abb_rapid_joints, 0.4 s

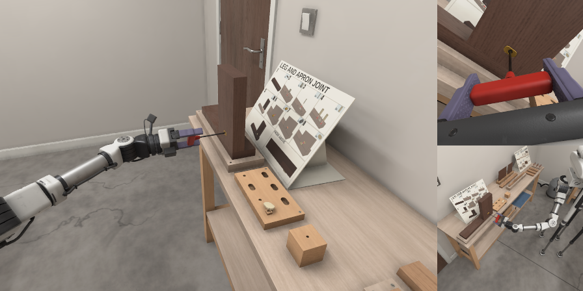R joints -83 52 76 74 41 39 -141, 853 302 90, 91 -42 0, -27 -57 77, 83. Torso joints 648. Base. Camera 410 -303 507, 57 64 -52, 74 -67 -2
MoveAbsJ [-83.2,51.6,76.3,73.8,40.5,39.2,-141.0], vmax, fine, tool0;
g_MoveTo 83.3;
Set_torso [647.9];
Set_base [0.0,0.0,0.0];

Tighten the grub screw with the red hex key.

MoveAbsJ [-83.3,52.6,78.1,74.0,38.7,37.9,-146.9], vmax, fine, tool0;
g_MoveTo 70.4;
